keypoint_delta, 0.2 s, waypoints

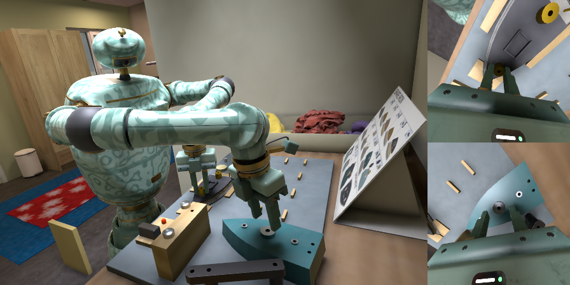R 66 321 437, 14 99 9, 53 0 -85, 44. L -85 363 667, 0 100 0, 100 0 -6, 21. Base. Camera 1226, -4 31 95, 99 13 0

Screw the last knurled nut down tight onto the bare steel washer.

R500500501 L501501500487499486513499517 B500500500
